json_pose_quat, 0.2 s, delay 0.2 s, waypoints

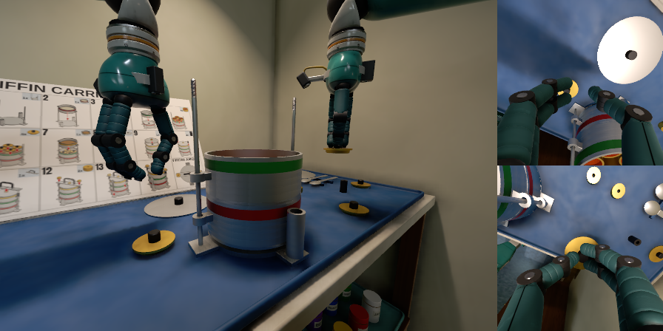R 450 -322 145, 1 0 -100, 68 -73 1, 2, tips 0 -10 145, 12 8 146, -12 12 146. L 489 11 107, 0 0 -100, 70 -71 0, 20, tips 0 19 146, 12 -18 147, -12 -19 146. Base. Head -22 9. Camera 186 -34 151, 92 -36 -16, -37 -93 0
{"right": {"position": [0.450, -0.322, 0.145], "rotation": [0.003, 0.930, 0.368, 0.006], "gripper": 0.002, "thumb": [0.000, -0.010, 0.145], "index": [0.012, 0.008, 0.146], "middle": [-0.012, 0.012, 0.146]}, "left": {"position": [0.489, 0.011, 0.107], "rotation": [0.001, -0.925, -0.380, -0.003], "gripper": 0.020, "thumb": [0.000, 0.019, 0.146], "index": [0.012, -0.018, 0.147], "middle": [-0.012, -0.019, 0.146]}, "base": [0.000, 0.000, 0.000], "head": [-0.376, 0.159]}

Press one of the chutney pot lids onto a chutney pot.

{"right": {"position": [0.401, -0.253, 0.194], "rotation": [-0.001, 0.881, 0.473, 0.002], "gripper": 0.000, "thumb": [0.000, 0.004, 0.138], "index": [0.012, -0.003, 0.141], "middle": [-0.012, 0.000, 0.141]}, "left": {"gripper": 0.021, "thumb": [0.000, 0.020, 0.146]}}
